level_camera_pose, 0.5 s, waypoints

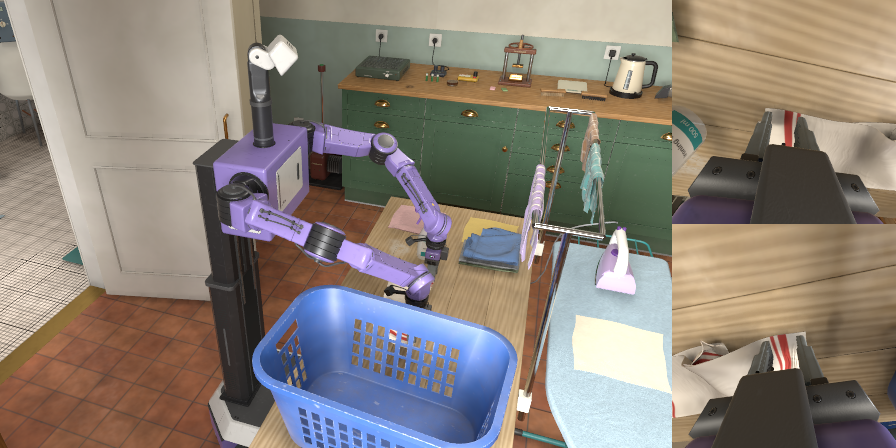R 230 1196 1285, 0 100 0, -34 0 -94, 35. L 331 1195 1583, 0 100 0, -33 0 -94, 34. Base. Camera 2032, 0 53 85, 100 1 0
R557799571500600500466500406035 L583799646500600500467500406034 B500500500

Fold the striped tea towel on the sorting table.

R558805570501600500466500406036 L583805645501600500466501406034 B500500501
